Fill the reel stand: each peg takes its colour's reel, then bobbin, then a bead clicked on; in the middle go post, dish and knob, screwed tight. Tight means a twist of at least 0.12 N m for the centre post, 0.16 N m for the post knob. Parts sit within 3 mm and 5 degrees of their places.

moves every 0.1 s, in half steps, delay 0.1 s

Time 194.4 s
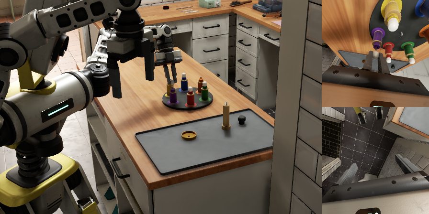C526 R479610505500600500560500580110e412578500 L503689699515587452596500529016e444632675

L499512502
L500512500
L500512500
L500510500
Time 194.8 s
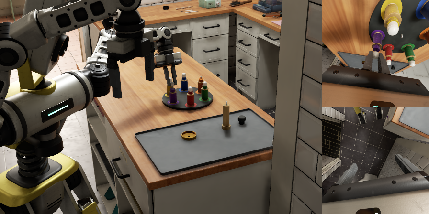C526 R479610505500600500560500580110e412578499 L503692699515587452596500529016e444633675

L500500500
hold
hold
hold
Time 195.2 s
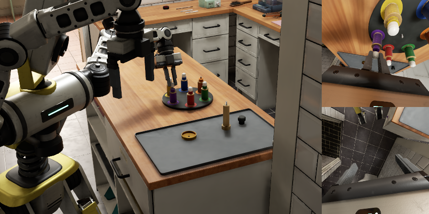C526 R479610505500600500560500580110e412578499 L503692699515587452596500529016e444633675

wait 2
L499500502
L499504502
L497510501
L497514501
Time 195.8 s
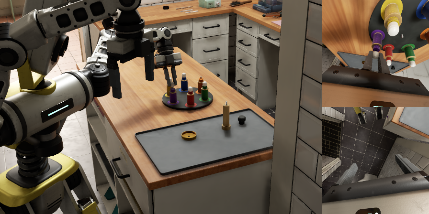C526 R479610505500600500560500580110e412578499 L503692699515586452596500529016e444633675

L499514502
L499500502
hold
hold
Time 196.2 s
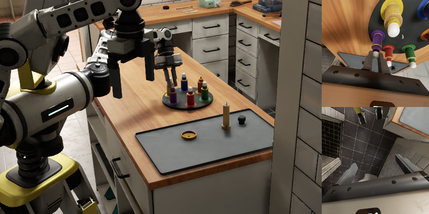C526 R480610505500600500560500580110e412578499 L503692699514586452596500529016e444634675

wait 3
L499502502
L499504502
L499506502
L499506502
